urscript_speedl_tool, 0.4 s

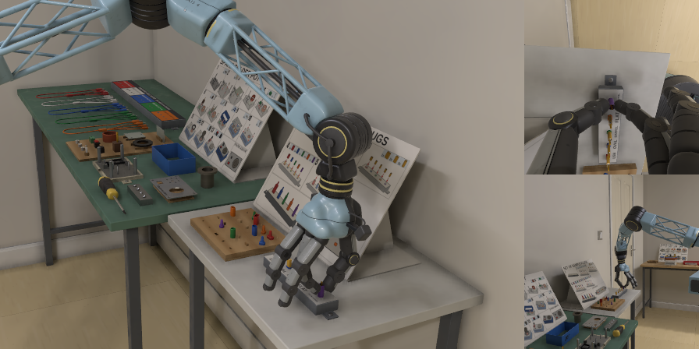R 132 623 1089, -7 100 -4, -89 -8 -45, 6, tips 0 -16 176, 30 95 176, 0 14 178, -30 94 176. Camera 676, 1 36 93, 100 -3 0

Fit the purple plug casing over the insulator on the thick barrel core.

speedl(in_tool([0.000, 0.000, 0.002, 0.00, 0.00, 0.00]), a=5)
rq_move(242)
set_thumb([0.000, -0.023, 0.009])
set_index([0.000, 0.000, 0.000])
set_middle([0.000, 0.035, 0.015])
set_ring([0.000, 0.000, 0.000])
